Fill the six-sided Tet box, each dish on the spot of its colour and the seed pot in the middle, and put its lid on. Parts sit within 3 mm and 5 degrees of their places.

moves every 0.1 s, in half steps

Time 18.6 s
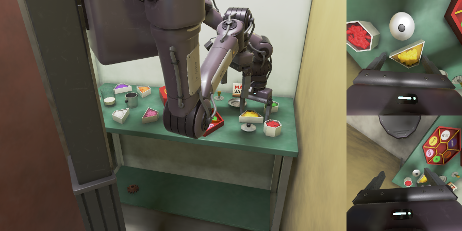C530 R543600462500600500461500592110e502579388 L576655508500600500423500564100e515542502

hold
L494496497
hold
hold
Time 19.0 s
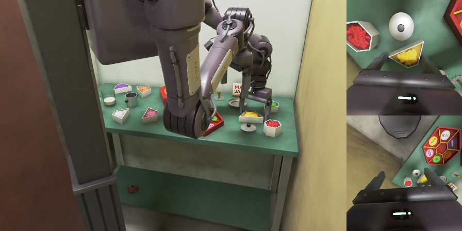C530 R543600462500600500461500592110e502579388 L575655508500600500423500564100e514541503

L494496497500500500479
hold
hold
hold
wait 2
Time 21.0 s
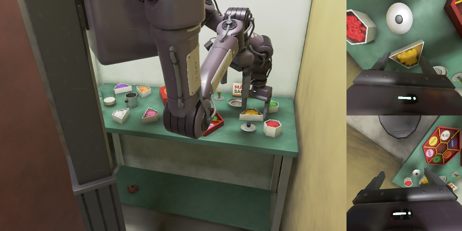C530 R543600461500600500461500592110e502579388 L577654512500600500423500564083e516543495

L494496497500500500510
hold
hold
L492496497
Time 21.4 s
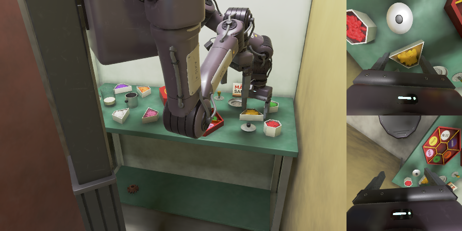C530 R543600462500600500461500592110e502579388 L577655512500600500423500564092e516543495

hold
hold
hold
L492482497
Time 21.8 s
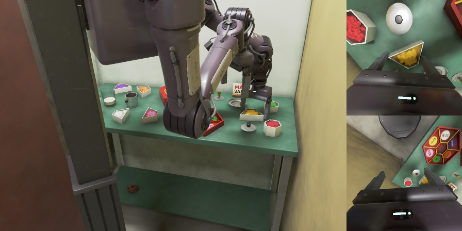C530 R543600462500600500461500592110e502579388 L577655512500600500423500564093e516543495

L494468497
L497458500
L493462499
L496474499
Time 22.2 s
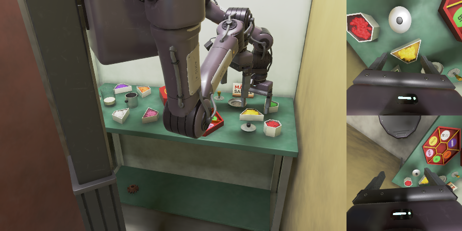C530 R543600462500600500461500592110e502579388 L577648512500600500423500564093e514537509

hold
hold
hold
hold
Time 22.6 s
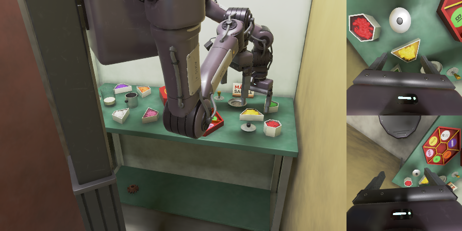C530 R543600462500600500461500592110e502579388 L577647512500600500423500564093e514537510

hold
L496498499
L496500499
L496500496
L496498496
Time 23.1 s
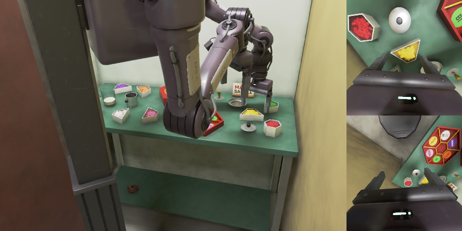C530 R543600462500600500461500592110e502579388 L576647512500600500423500564093e514537509

hold
hold
L496496499500510500478
L494496500500524500500
L493496501501544499500
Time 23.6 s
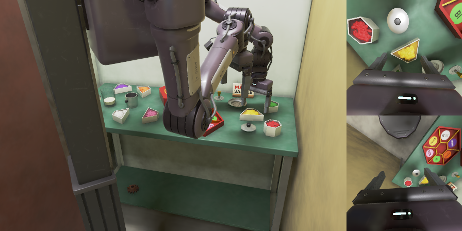C530 R543600462500600500461500592110e502579388 L576647512500600500429500571093e514536510

L489498503501562499500
L487498504500574500500
L489496503500582500500
L490496504500580500500
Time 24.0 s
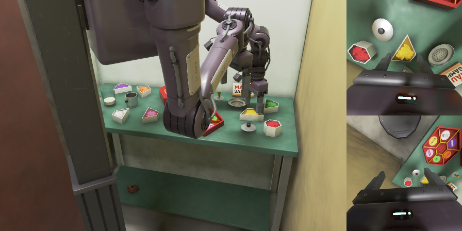C530 R543600462500600500461500592110e502579388 L575647513500600500476500597071e513534513

L490498504501570501500
L493498501501550501500
L494498497500530500500
L496498499500514500500
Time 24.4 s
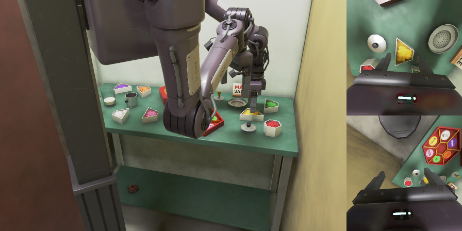C530 R543600462500600500461500592110e502579388 L574647514500600500516500599071e514531514

L497496500
hold
hold
hold
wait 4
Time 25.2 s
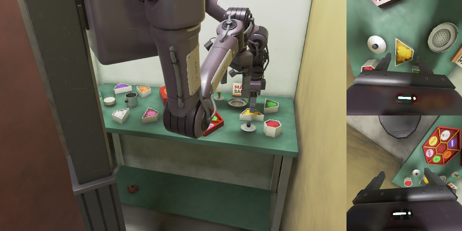C530 R543600462500600500461500592110e502579388 L574647514500600500517500599071e514531514

L500514497
L501532499
L500534497
L499524499
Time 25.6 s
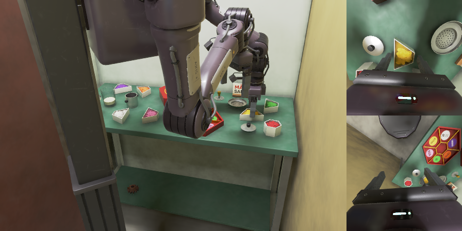C530 R543600462500600500461500592110e502579388 L574653514500600500517500599071e515537508

L499512499
L496502499
hold
hold
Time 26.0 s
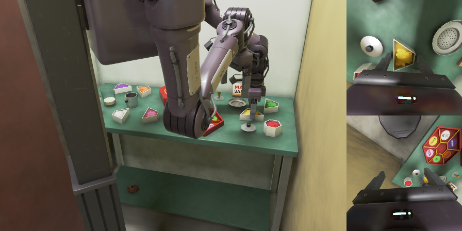C530 R543600462500600500461500592110e502579388 L574655514500600500517500599071e515539505

hold
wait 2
L494494497
hold
hold
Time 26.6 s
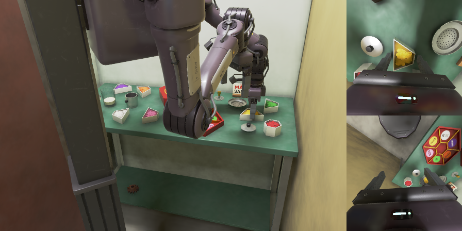C530 R543600462500600500461500592110e502579388 L574654514500600500517500599071e515538506

hold
L496498499499500499480
hold
hold
L494496497
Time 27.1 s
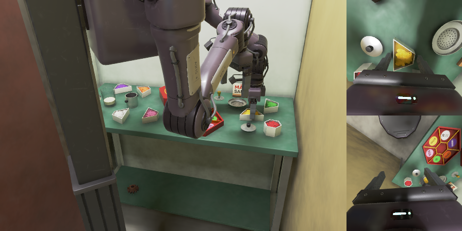C530 R543600462500600500461500592110e502579388 L574655514500600499517500599071e515538506

hold
hold
hold
hold
L494490497
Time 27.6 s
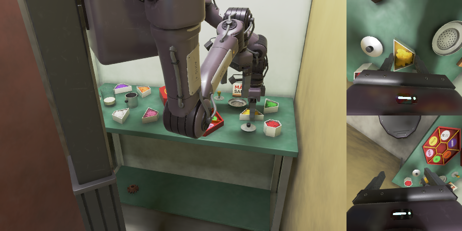C530 R543600462500600500461500592110e502579388 L574655514500600500517500599056e514538507

L493478496
L484464496501502501500
L465454490
L444452483500504500500e470450580
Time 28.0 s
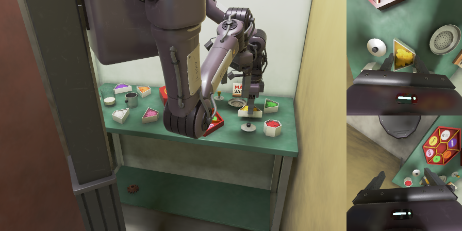C530 R543600462500600500461500592110e502579388 L571648513500600500518500598056e512532517

L421462477e457456579
L404476468500506500500e451472568
L397488464500508500500e454484553
L396496462499506501500e456488544
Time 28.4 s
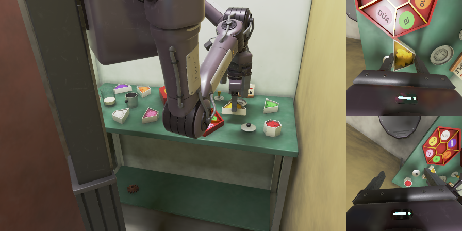C530 R543600462500600500461500592110e502579388 L552643508501600501522499598056e501524533

L394500464499506501500
L394500467499508501500
L396498465500506500500
L400498467500506500500e462500524
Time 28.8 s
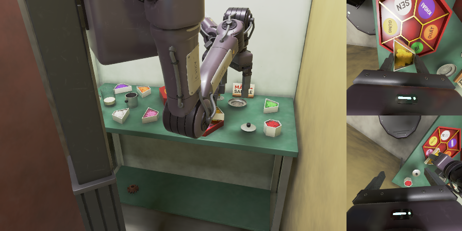C530 R543600462500600500461500592110e502579388 L529643501501600500526500596056e490523541

L408498470500506500500e467500518
L428498475500504500500e462512515
L449498483e466516511
L473498490499502501500e480510506
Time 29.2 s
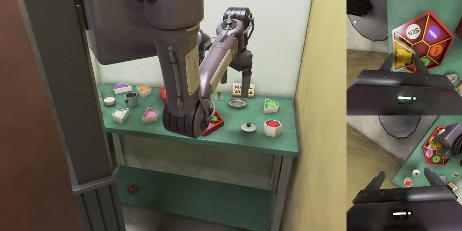C530 R543600462500600500461500592110e502579388 L513643496501600500529500596056e482525545

L490498496
hold
hold
hold
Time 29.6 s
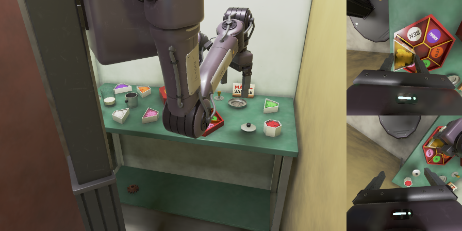C530 R543600462500600500461500592110e502579388 L512643495500600500530500595056e481525545

hold
L500500497
L503500497
hold
hold
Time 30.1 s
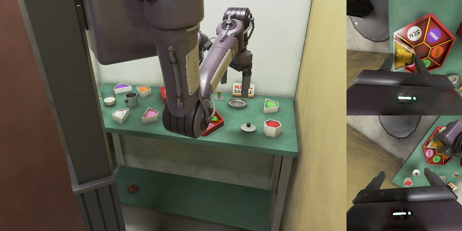C530 R543600462500600500461500592110e502579388 L512643495500600500530500595056e481526545

hold
L497508497
L496518496
L497524497
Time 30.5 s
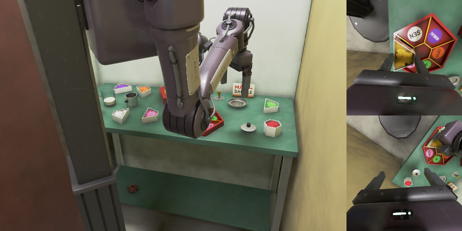C530 R543600462500600500461500592110e502579388 L512645495500600500530500595056e482527545

L500524497
L500524497
L499522496
L499514499
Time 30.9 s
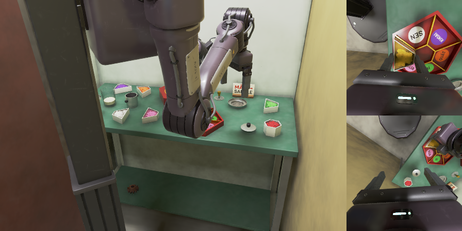C530 R543600462500600500461500592110e502579388 L512651495500600500530500595056e483530543

L499508499
L499506499
L500504497
L500502497
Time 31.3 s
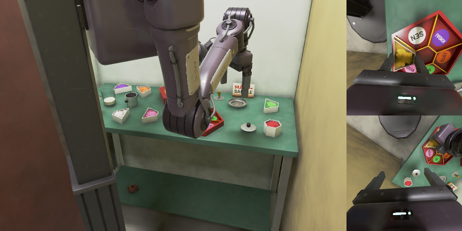C530 R543600462500600500461500592110e502579388 L512653495500600500530500595056e483531542

L500500497
hold
hold
L500500497500500500516
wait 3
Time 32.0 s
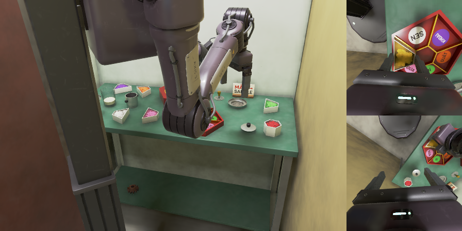C530 R543600462500600500461500592110e502579388 L512653495500600500530500595064e483531542

hold
hold
L497492497
L497480500
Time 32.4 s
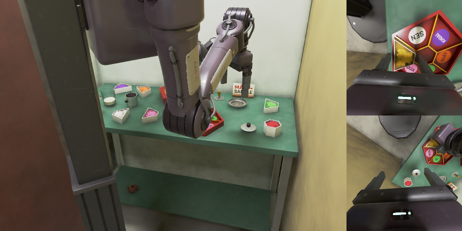C530 R543600462500600500461500592110e502579388 L512652495500600499530501595072e483531543

L493468507503502500500e493478513
L486458520503506500500e483466520
L474458537500512500500e452470528
L460468559500516500500e422472535
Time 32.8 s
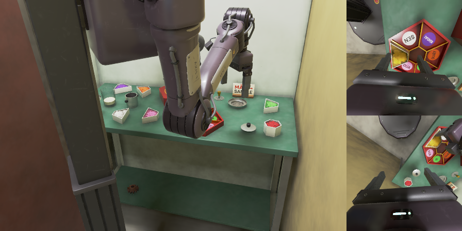C530 R543601462500600500461500592110e502579388 L508644502500600500536500593072e477525547

L447480575500520500500e411470532
L444488583500524500500e402474523
L443492587500526500500
L440492587500526500500
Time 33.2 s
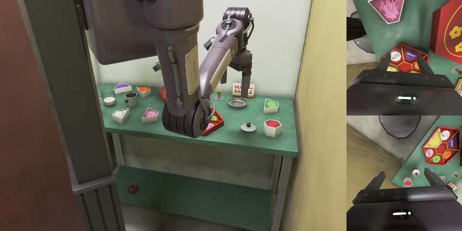C530 R543600462500600500461500592110e502579388 L495641521500600500552500585072e455519553

L443492587500524500500e409478499
L443494587501524501500e419480495
L440494587503526500500e435472494
L443492587501526499500e442474490
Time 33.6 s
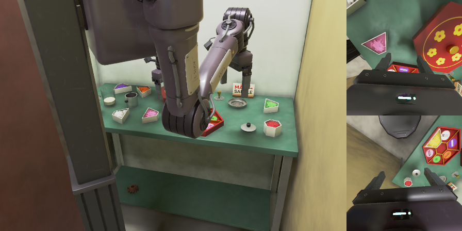C530 R543600462500600500461500592110e502579388 L483640540500600500568500574072e438513552

L443492587500526500500
L441492589500524500500
L441492589500524500500
L441494586500526500500
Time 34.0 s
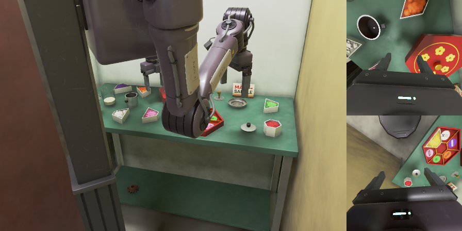C530 R543600462500600500461500592110e502579388 L470639560500600500580500560072e427509549

L443502587501526501500
L443512584503524500500
L449522576501522499500
L457530565500518500500
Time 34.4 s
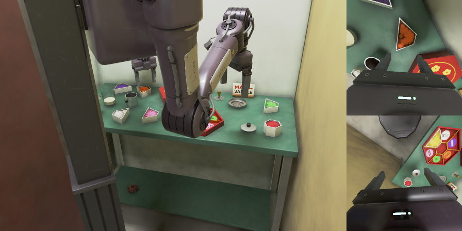C530 R543600462500600500461500592110e502579388 L458642578500600500589500545072e427509549

L469530548501514501500
L480524528501510501500
L487514513
hold
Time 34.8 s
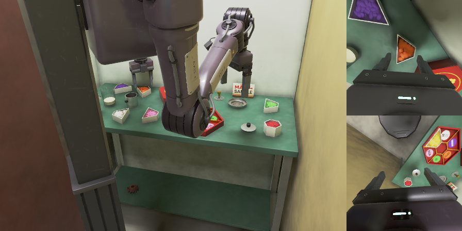C530 R543600462500600500461500592110e502579388 L454647585500600500592500539072e432513550

L499498499501500499500
hold
hold
L501506501
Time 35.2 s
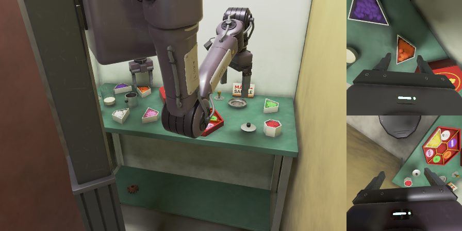C530 R543600462500600500461500592110e502579388 L454647585500600500592500539072e432513550

L503516506
L501522504
L500524500
L497522497
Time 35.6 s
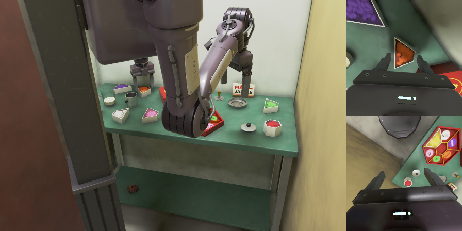C530 R543600462500600500461500592110e502579388 L455653586500600500592500539072e437516551

L497516497
L497508497
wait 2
L500496497
L500496497500500500480
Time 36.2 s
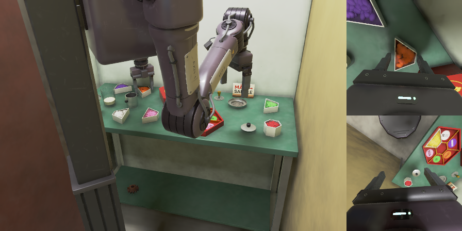C530 R543600462500600500461500592110e502579388 L455655586500600500592500539072e438518551

hold
hold
hold
hold
hold
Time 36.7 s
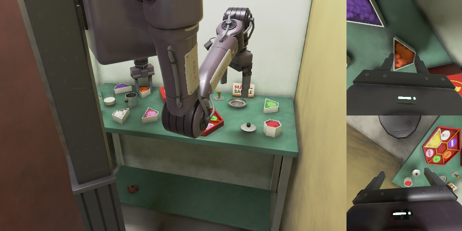C530 R543600462500600500461500592110e502579388 L455655586500600500592500539056e438518551

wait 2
L500496497
L501486496
L504470493500504500500
L516454482500518500500
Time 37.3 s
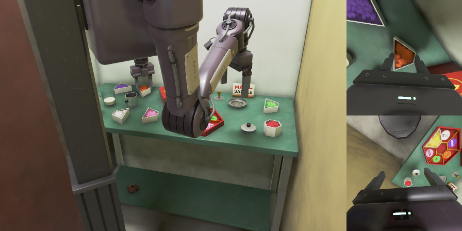C530 R543600462500600500461500592110e502579388 L455652585500600500592500538056e436516551

L531442466500534500500
L551444449500550500500
L564452437500564500500
L574462430500574500500
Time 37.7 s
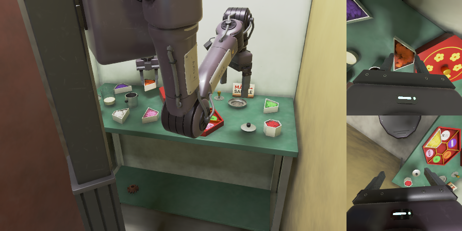C530 R543600462500600500461500592110e502579388 L466641575500600500600500503056e429510550

L578470426500578500500
L580476421500580500500
L578480423500580500500
L578484423500580500500
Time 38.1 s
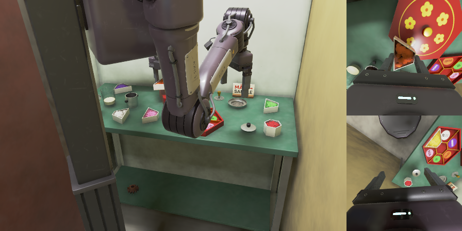C530 R543600462500600500461500592110e502579388 L483636559500600500584500445056e433511551

L578490423500580500500
L578500423500580500500
L578512423500580500500
L578520423499578499500
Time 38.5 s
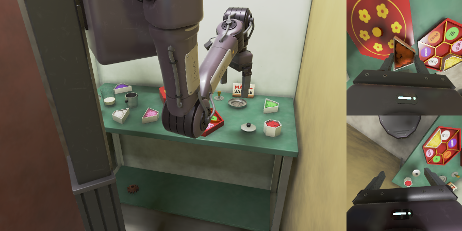C530 R543600462500600500461500592110e502579388 L501636543500600500536500407056e447516553

L576524426500576500500e599526495
L570524431500572500500
L563522441500564500500
L543516455500546500500
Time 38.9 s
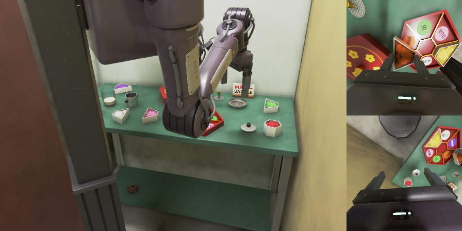C530 R543600462500600500461500592110e502579388 L517642528500600500483500402056e467521551

L524510470500528497500
L510504485500512497500
L501498496500504500500
hold
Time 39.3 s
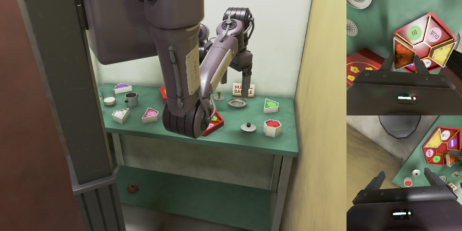C530 R543600462500600500461500592110e502579388 L520643525500600500469500405056e471523549

hold
L500508497
L499516499
L496522499
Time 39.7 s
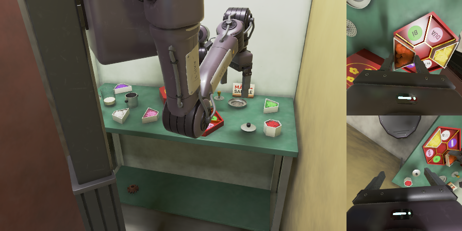C530 R543600462500600500461500592110e502579388 L520645525500600500469500405056e472524549

L497524500
L499524499
L499520496
L500514497
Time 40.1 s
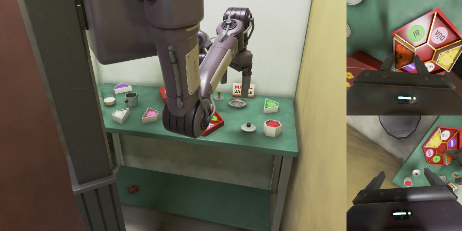C530 R543600462500600500461500592110e502579388 L520651525500600500469500405056e474527548

L499510499
L499506499
L500502497
hold
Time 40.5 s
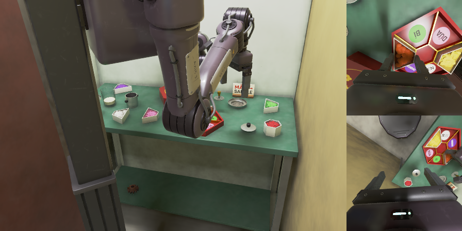C530 R543600462500600500461500592110e502579388 L520653525500600500469500405056e475528547

hold
hold
L500502497501498499520
hold
hold
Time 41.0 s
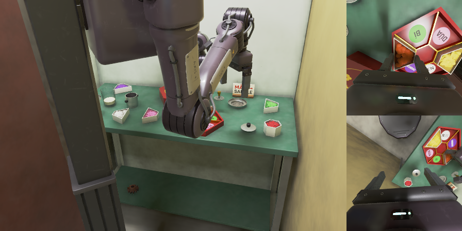C530 R543600462500600500461500592110e502579388 L520653525500600500470500405056e475528547

L500502497500500500500
hold
hold
L497490500
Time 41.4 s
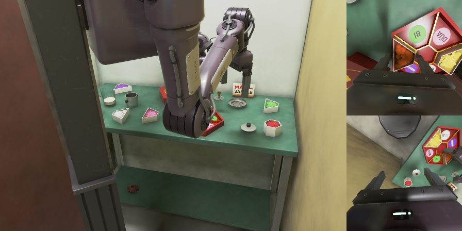C530 R543600462500600500461500592110e502579388 L520653525500600500470500405076e475528547

L496480501
L487472507500498500500
L473466515500494500500
L455466531500492500500
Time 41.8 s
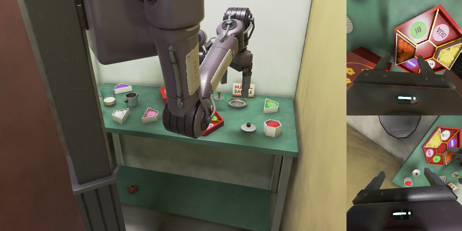C530 R543600462500600500461500592110e502579388 L517648527500600500472500404076e470524549

L436474546500488500500
L422484555500484500500
L416488557500484500500
L415492559500484500500
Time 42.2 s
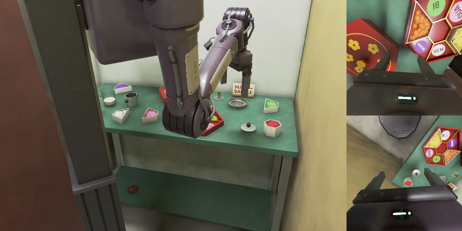C530 R543600462500600500461500592110e502579388 L502644539500600500482500402076e453518553

L416492560500484500500
L415492562500484500500
L415492562500484500500
L413492560500484500500
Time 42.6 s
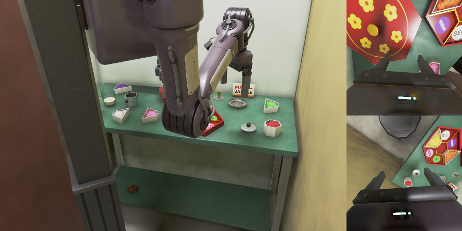C530 R543600462500600500461500592110e502579388 L483643553500600500495500400076e437513552

L415492562500484500500
L415492562501484501500
L416492560501482501500
L416494560501482499500
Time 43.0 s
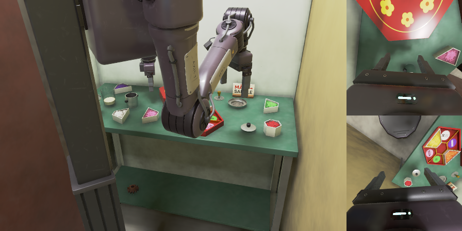C530 R543600462500600500461500592110e502579388 L464641567500600500508500400076e426509549

L415494562501484499500
L413498560500484500500
L416504560500484500500
L416510560500484500500
